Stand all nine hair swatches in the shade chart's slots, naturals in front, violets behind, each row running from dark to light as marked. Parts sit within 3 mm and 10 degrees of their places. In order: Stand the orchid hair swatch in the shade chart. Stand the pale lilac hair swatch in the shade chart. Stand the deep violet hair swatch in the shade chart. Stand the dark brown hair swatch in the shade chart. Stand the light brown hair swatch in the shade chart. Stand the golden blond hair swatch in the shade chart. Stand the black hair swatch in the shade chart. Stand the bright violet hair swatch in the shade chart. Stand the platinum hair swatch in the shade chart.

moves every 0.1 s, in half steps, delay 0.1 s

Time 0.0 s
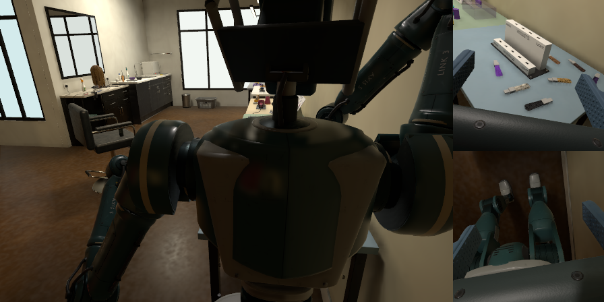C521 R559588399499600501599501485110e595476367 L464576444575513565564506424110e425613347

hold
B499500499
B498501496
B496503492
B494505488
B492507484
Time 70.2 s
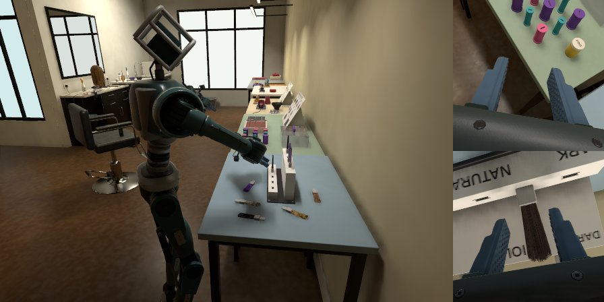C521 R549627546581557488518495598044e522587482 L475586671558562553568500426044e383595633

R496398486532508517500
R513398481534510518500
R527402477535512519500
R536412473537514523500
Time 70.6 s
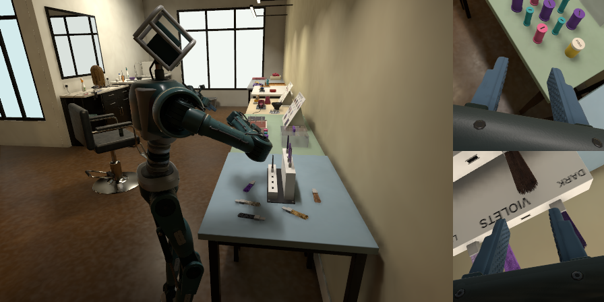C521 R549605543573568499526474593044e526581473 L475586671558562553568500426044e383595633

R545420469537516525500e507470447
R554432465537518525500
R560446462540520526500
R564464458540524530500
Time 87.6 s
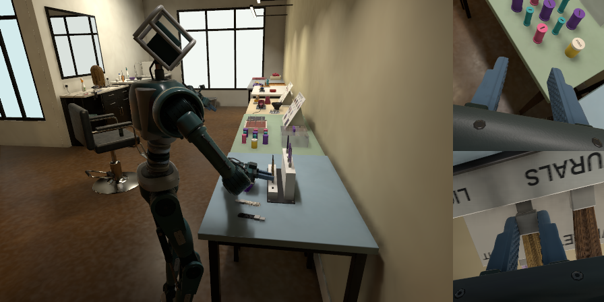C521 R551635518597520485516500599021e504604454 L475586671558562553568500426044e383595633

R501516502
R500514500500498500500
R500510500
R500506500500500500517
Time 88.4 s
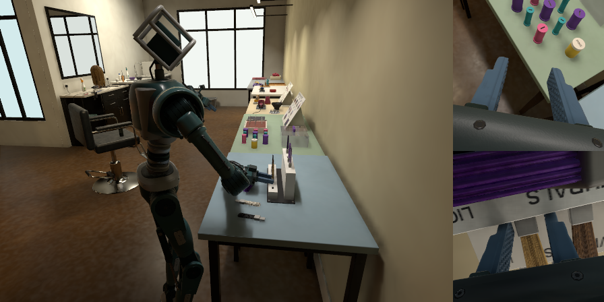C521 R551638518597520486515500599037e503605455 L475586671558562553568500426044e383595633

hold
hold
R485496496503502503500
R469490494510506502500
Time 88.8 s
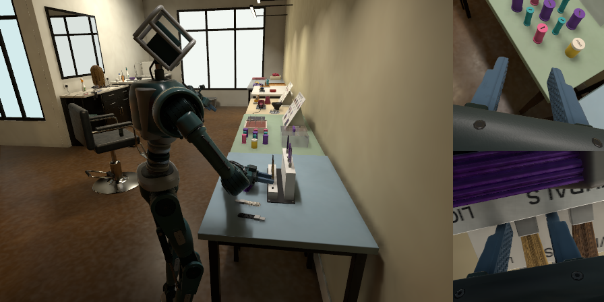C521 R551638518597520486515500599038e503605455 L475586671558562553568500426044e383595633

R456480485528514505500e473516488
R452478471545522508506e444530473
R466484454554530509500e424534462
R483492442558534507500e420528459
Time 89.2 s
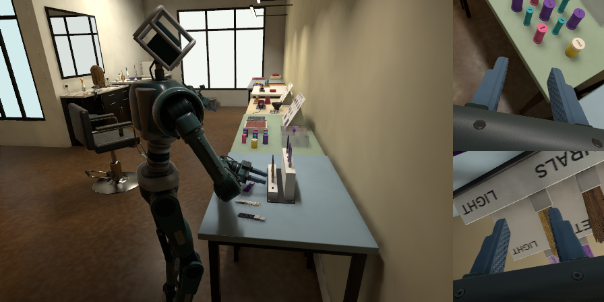C521 R541635513593529480527476593044e496609451 L475586671558562553568500426044e383595633

R496498438558536507500e440514459
R503502437557536505500
R504506437555538501500
R503508439555540501500
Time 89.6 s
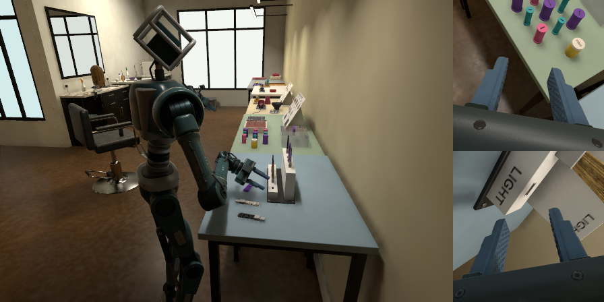C521 R541634499585544472551441563044e483612442 L475586671558562553568500426044e383595633

R502508442555542501500
R499508444555542500500
R498510446552544499500
R497510449552546499500
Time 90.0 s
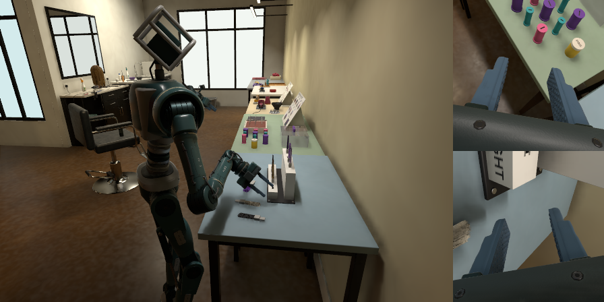C521 R541636486575557468564424515044e475611435 L475586671558562553568500426044e383595633

R494508452552548499500
R490506454550548499500
R487506457548550500500
R485506461548552498500
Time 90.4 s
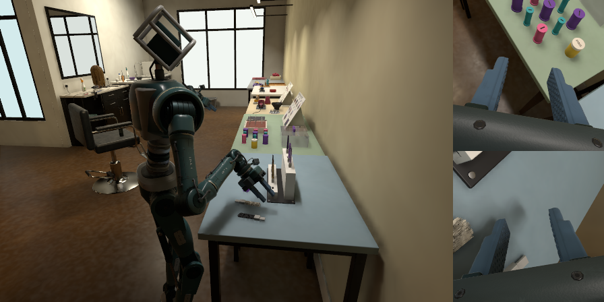C521 R539638476564570468558429461044e466611431 L475586671558562553568500426044e383595633

R481502463548552498500
R480498465546552499500
R477494469544554500500
R472492473542556501500
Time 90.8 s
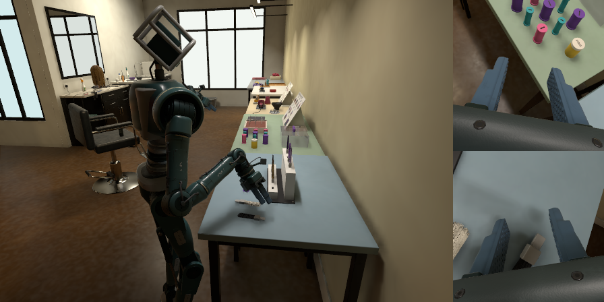C521 R535638467552581472533451419044e454613433 L475586671558562553568500426044e383595633

R467488475541556503500e462514532
R464488479541556503500e470510527
R465496485539556504500e471514537
R468506488536554506500e470518551
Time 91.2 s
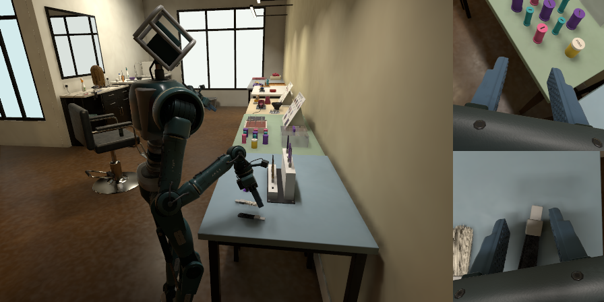C521 R528636462540589480493481402044e445616440 L475586671558562553568500426044e383595633

R479522492527544507500
R489536496520532506500
R497534497510516502500
R499526498503506501500
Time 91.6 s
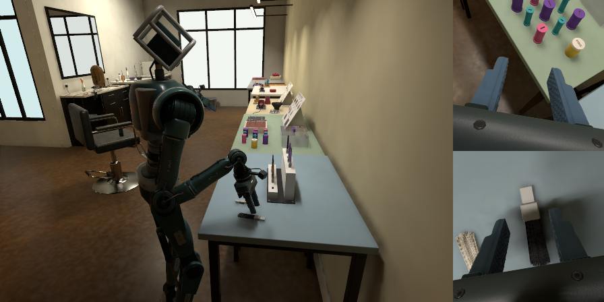C521 R523641461531594488464500407044e440619450 L475586671558562553568500426044e383595633

R502514499
hold
hold
hold
R500506500
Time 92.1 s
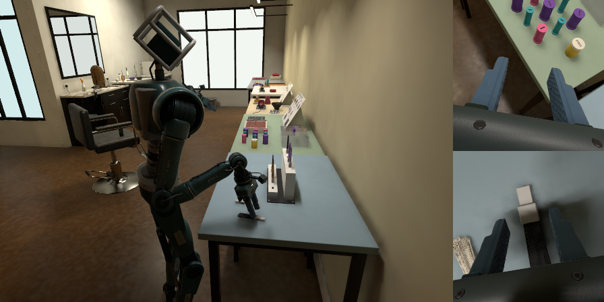C521 R524644460531594488463500407044e438619452 L475586671558562553568500426044e383595633

R501514502
R503520501499500498500
R504522498
R502516499
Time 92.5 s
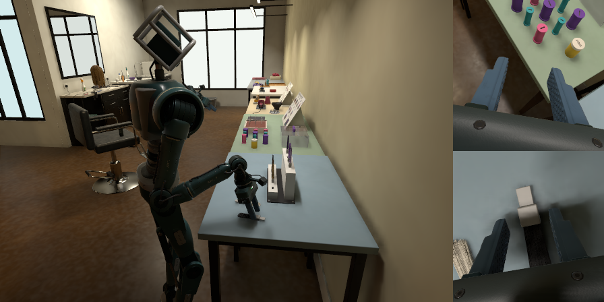C521 R524647460532594487463500407044e437619452 L475586671558562553568500426044e383595633

R502510499500500500466
R502506499
hold
hold
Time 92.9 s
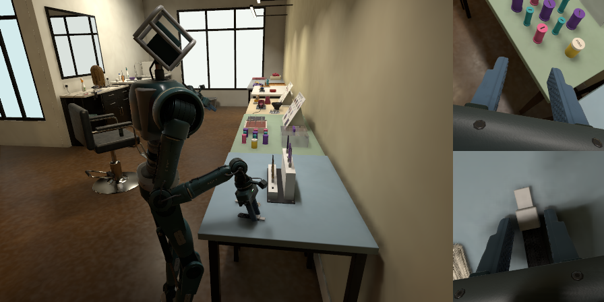C521 R524649460532594487463500407030e436619452 L475586671558562553568500426044e383595633

hold
hold
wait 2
R501484502497494499500
R503468507495486498500
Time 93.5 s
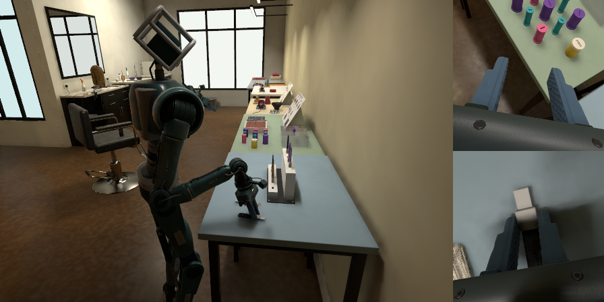C521 R524649460532594487463500407021e436619452 L475586671558562553568500426044e383595633

R508458523488470497500
R515454537478452495500
R518462551473444493500
R522472563471442493500
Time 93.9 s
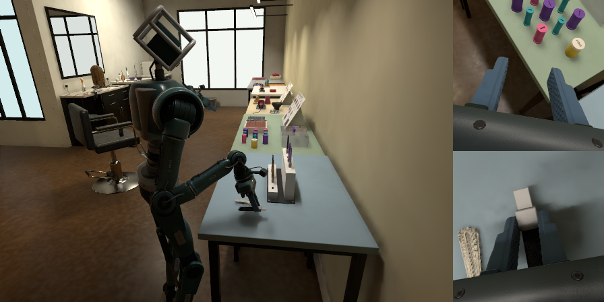C521 R526640465538591485485491402021e441618447 L475586671558562553568500426044e383595633

R520480570471442493500
R519486572471444493500
R520490574469446494500
R519494577466446493500
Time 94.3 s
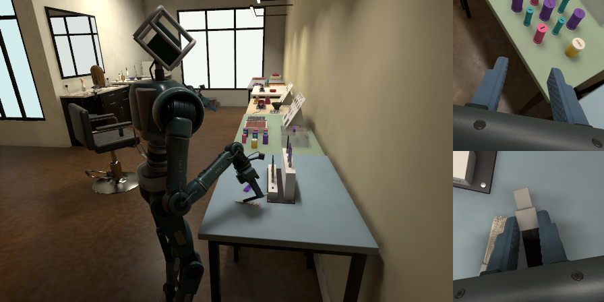C521 R531636480549586484527468409021e454618442 L475586671558562553568500426044e383595633

R516496580466446493500
R515496581464448494500
R512496580463450495500
R510496581463452495500
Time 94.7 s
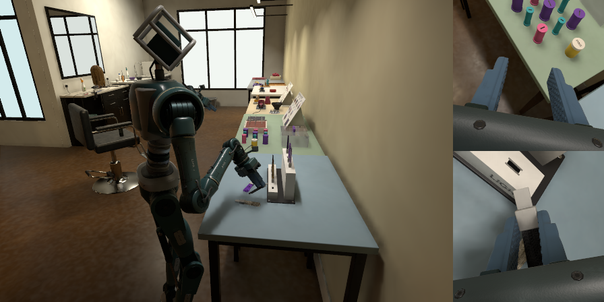C521 R535634498560578483556444439021e469618446 L475586671558562553568500426044e383595633

R508496582462452493500
R506496583459452492500
R506496583457454493500
R508496582457456493500
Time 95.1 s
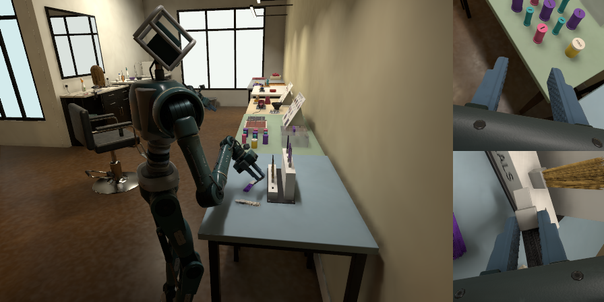C521 R537634516570570484568429483021e482618456 L475586671558562553568500426044e383595633

R508494582456456494500
R507494580455458492500
R508492577452460491500
R509490575449460490500
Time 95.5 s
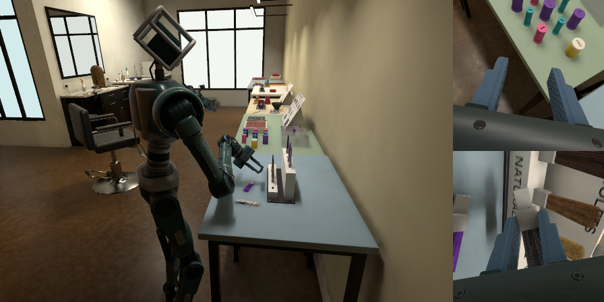C521 R539633534578560485562428531021e492616470 L475586671558562553568500426044e383595633

R514486570448462491500
R519482566445464490500
R524478557442466489500
R530476548440470489500
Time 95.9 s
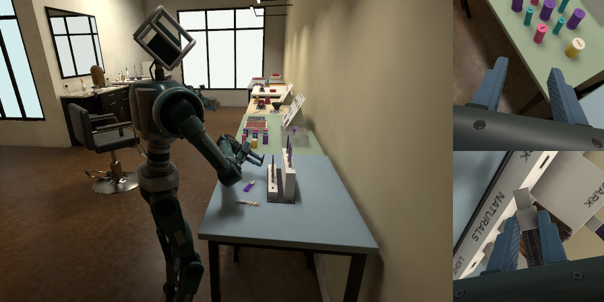C521 R542630550587548486541446573021e500610484 L475586671558562553568500426044e383595633

R538478536440474489500
R542482525442476489500
R541496512452482491500
R533510505464488494500
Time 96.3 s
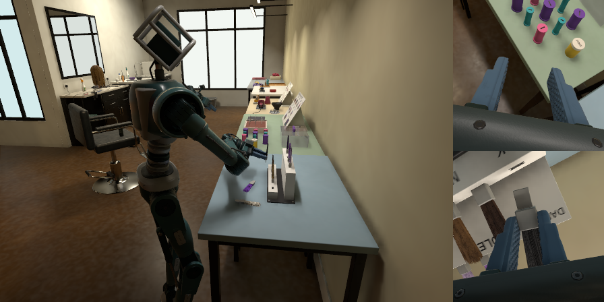C521 R550625559593534486520484597021e507602493 L475586671558562553568500426044e383595633

R522518501480494496500
R512518501
R504512500
hold
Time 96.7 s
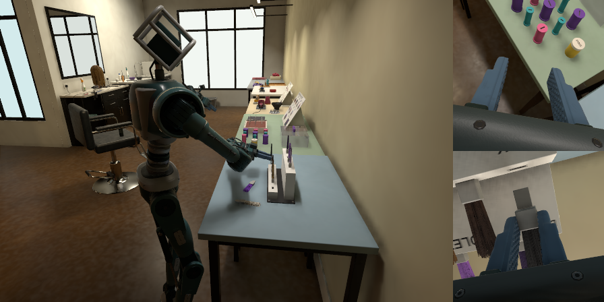C521 R556628559595528486515500599021e508600494 L475586671558562553568500426044e383595633

hold
hold
R502506499
R504512500501504502500
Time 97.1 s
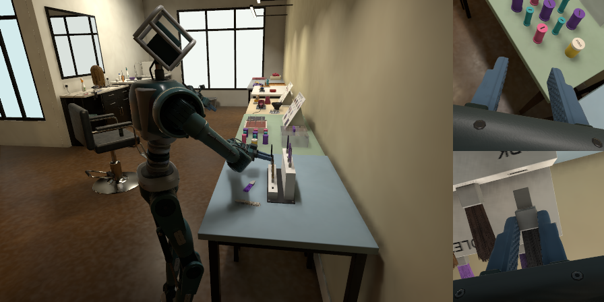C521 R556629559595528486515500599021e508601494 L475586671558562553568500426044e383595633

R504514500
R503514501500502500500
R506516499
R508518499
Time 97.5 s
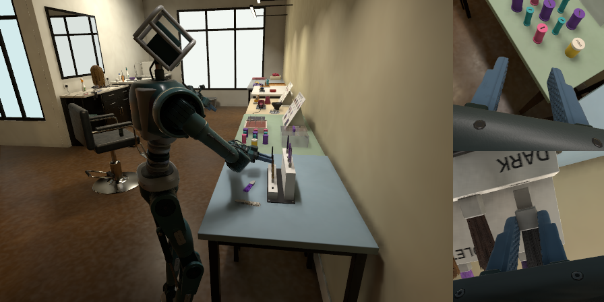C521 R557632559594529484517500599021e507601495 L475586671558562553568500426044e383595633

R506516499
R503514501
hold
R502504499
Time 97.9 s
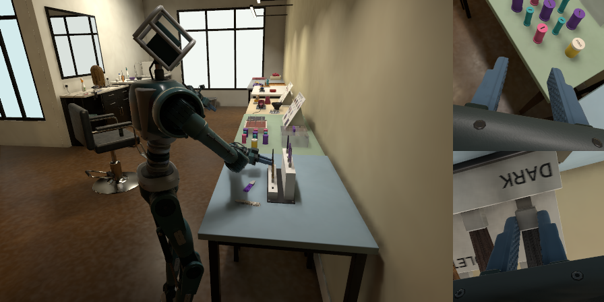C521 R557635559594529484517500599021e506602496 L475586671558562553568500426044e383595633

hold
hold
hold
R501506502
R499510503
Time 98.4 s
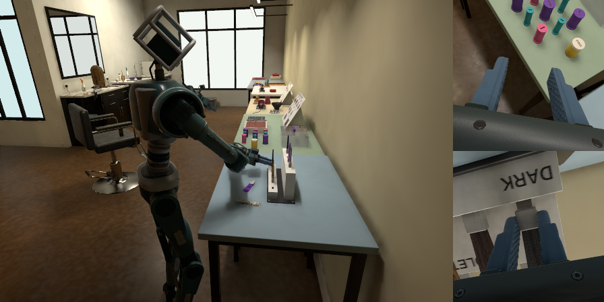C521 R557635559594529484517500599021e506602496 L475586671558562553568500426044e383595633

R499512503501498502500
R498512501
R498510501
R501506502500500500517
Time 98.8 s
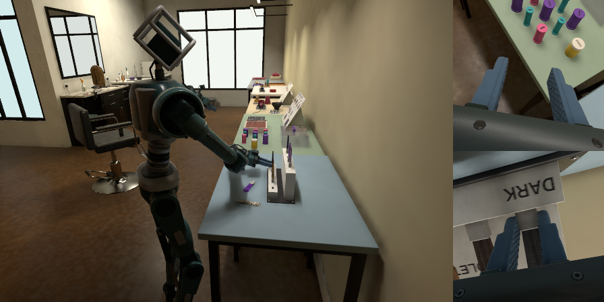C521 R557638559594529484517500599021e505603496 L475586671558562553568500426044e383595633

hold
R500504500
hold
hold
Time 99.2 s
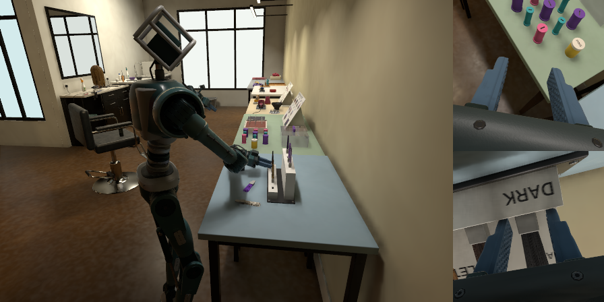C521 R557639559594530484516500599038e505603496 L475586671558562553568500426044e383595633

hold
R485492500
R465482500506500499506
R446476491524500505500
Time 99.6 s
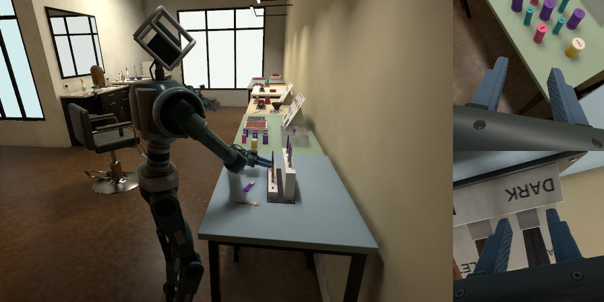C521 R555637559594530485516499599038e505603496 L475586671558562553568500426044e383595633

R436476479543502509500e498516451
R448484462558504511500
R464496450564506515500
R475506445566510521500
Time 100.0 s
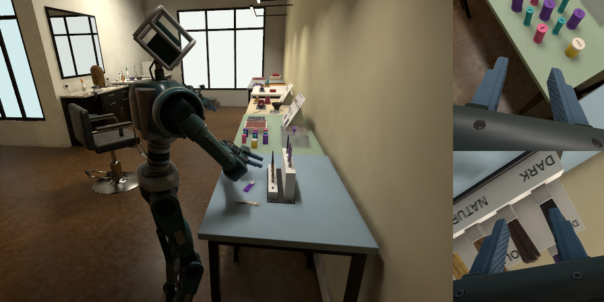C521 R543633554591540496519466592044e504607485 L475586671558562553568500426044e383595633

R483508446565512523500
R487508451562514527500
R487510456560516532500
R486508458559520535500
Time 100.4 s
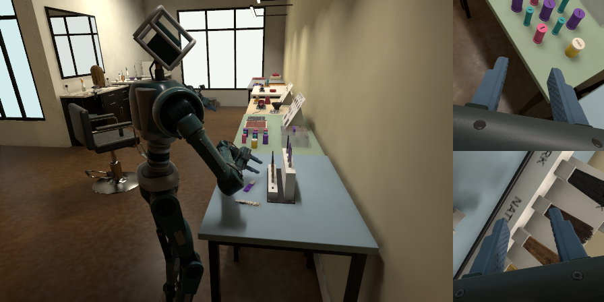C521 R539635542582556511537432563044e499610464 L475586671558562553568500426044e383595633

R485506461557524538500e473496431
R482504464551526541500e476494441
R480500470548528544500
R479496472545532548500
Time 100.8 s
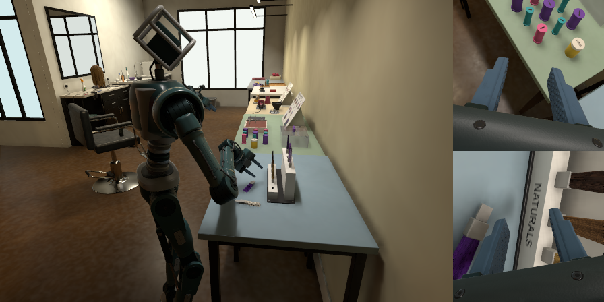C521 R535636534567571524567429522044e493610449 L475586671558562553568500426044e383595633

R477494473539534548500
R477492478536536550500
R476492480532538551500
R476502486526540552500
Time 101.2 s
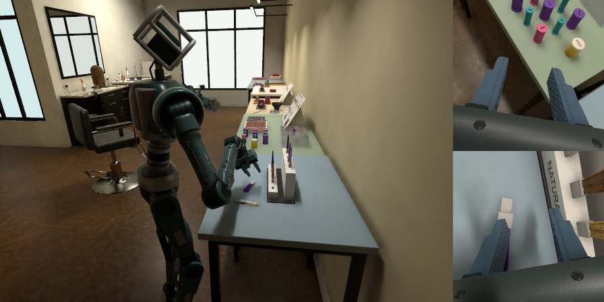C521 R530634528545583533589459482044e487610441 L475586671558562553568500426044e383595633

R479514492520538550500
R487530499514532542500
R494540505509524531500
R498536505505514515500
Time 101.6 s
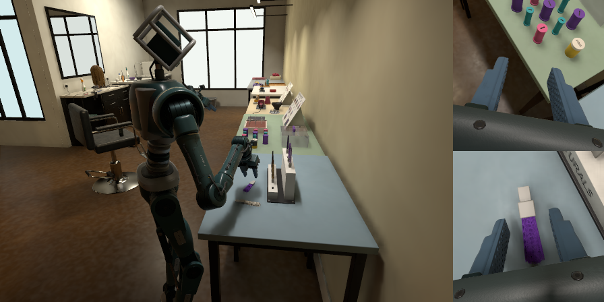C521 R526639527524590536588495453044e482613443 L475586671558562553568500426044e383595633

R502524504500504504500
R501514502
R500504500500500500500
hold
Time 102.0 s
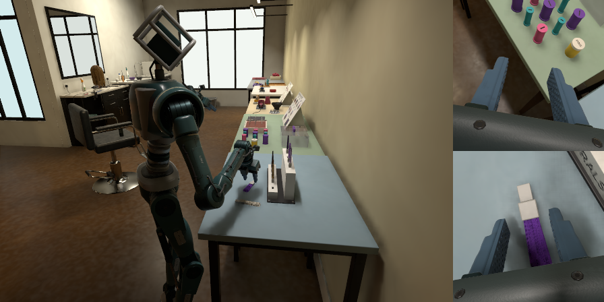C521 R526643528521591536587500450044e480614445 L475586671558562553568500426044e383595633

R500500500
R501502502
R503508503500498500500
R505516506
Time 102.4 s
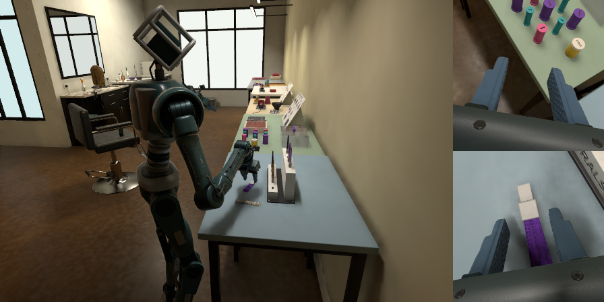C521 R526644528521591536586500450044e480614445 L475586671558562553568500426044e383595633

R507524510500498500500
R507528510502498499500
R505520506
R502510504500500500466
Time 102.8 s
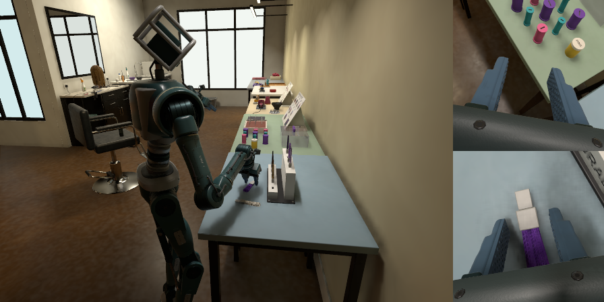C521 R527649530521590537587500451044e480615446 L475586671558562553568500426044e383595633

R501506502
R501504502
hold
hold
